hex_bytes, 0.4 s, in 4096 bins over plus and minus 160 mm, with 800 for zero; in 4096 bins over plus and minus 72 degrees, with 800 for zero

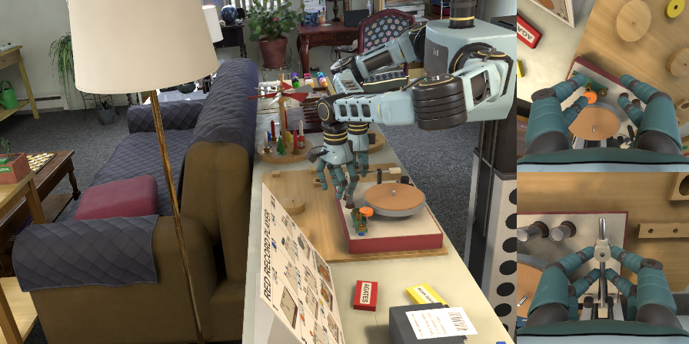R 244 652 1358, -2 100 0, 2 0 100, 16, tips 19 -16 130, 19 16 130, -19 9 130, -19 -10 131. L 154 591 1146, 0 100 1, -48 0 88, 45, tips 18 31 131, 19 -30 131, -19 -31 131, -19 31 131. Base. Camera 772, -4 42 91, 100 10 0

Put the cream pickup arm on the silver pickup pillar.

800800800800800800C6980073C82D80091385E80091385E8006DF85D80080080080080080097F800800800800800800800800800800800800800800800
